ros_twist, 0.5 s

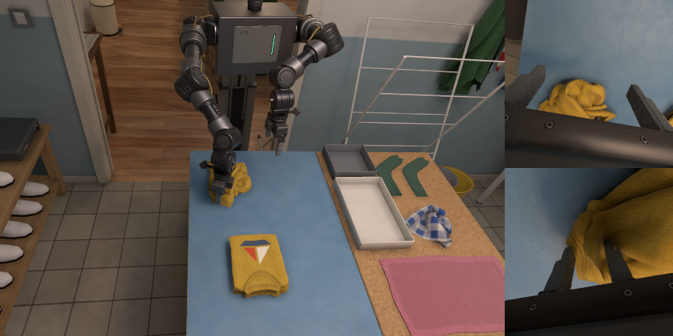R 640 -265 838, 0 0 -100, -85 53 0, 39. L 540 -30 1002, 0 0 -100, 100 0 0, 110. Base. Camera 1533 -527 1889, -67 29 -68, 29 95 11

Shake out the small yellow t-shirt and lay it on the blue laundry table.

right_twist: {linear: {x: 0.001, y: 0.000, z: -0.002}, angular: {x: 0.01, y: 0.01, z: -0.01}}
right_gripper: {position: 0.031}
left_twist: {linear: {x: 0.000, y: 0.000, z: 0.000}, angular: {x: 0.00, y: 0.00, z: 0.00}}
left_gripper: {position: 0.110}
cmd_vel: {linear: {x: 0.000, y: 0.000}, angular: {z: 0.000}}
